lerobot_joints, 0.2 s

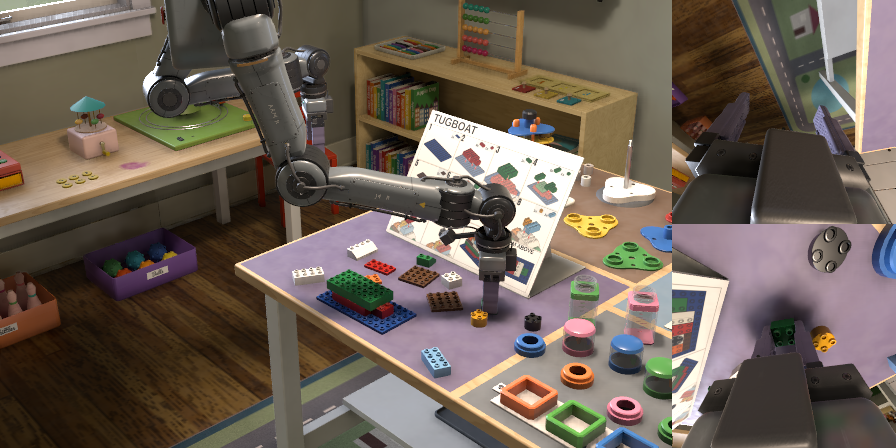R joints 10 2 11 73 -2 -84 9, 478 -335 20, 0 0 -100, -31 -95 0, 31. L joints -33 -2 9 131 19 -99 -27, 233 315 140, 0 0 -100, 0 -100 0, 94. Torso joints 624. Base. Camera -49 -1820 952, 14 89 -44, 99 -17 -3
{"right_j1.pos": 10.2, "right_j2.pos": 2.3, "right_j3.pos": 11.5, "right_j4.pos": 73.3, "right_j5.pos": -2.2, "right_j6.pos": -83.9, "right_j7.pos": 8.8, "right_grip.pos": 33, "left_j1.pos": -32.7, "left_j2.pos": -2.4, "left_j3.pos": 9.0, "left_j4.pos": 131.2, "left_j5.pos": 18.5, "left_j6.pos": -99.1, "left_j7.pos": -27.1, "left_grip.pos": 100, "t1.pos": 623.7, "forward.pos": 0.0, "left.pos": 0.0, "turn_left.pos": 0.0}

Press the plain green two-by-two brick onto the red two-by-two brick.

{"right_j1.pos": 9.9, "right_j2.pos": 2.2, "right_j3.pos": 11.6, "right_j4.pos": 74.5, "right_j5.pos": -2.2, "right_j6.pos": -84.8, "right_j7.pos": 8.8, "right_grip.pos": 0, "left_j1.pos": -32.7, "left_j2.pos": -2.4, "left_j3.pos": 9.0, "left_j4.pos": 131.2, "left_j5.pos": 18.5, "left_j6.pos": -99.1, "left_j7.pos": -27.1, "left_grip.pos": 100, "t1.pos": 623.7, "forward.pos": 0.0, "left.pos": 0.0, "turn_left.pos": 0.0}
